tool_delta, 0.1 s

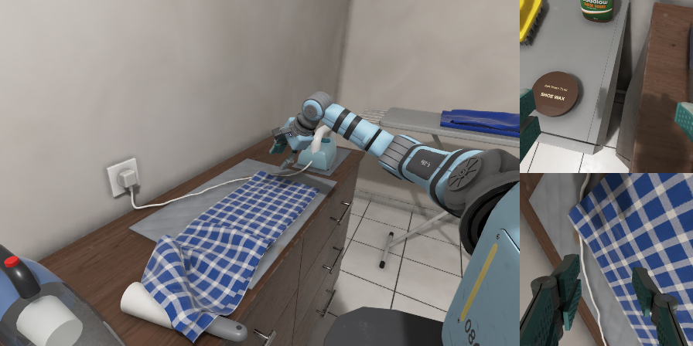R 75 352 853, -33 82 48, 34 57 -75, 50. L -320 303 76, -65 73 21, 31 0 95, 120. Camera 512, 1 43 90, 100 -2 0

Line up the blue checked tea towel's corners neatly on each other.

R532486519502499547500 L500500500500500500500
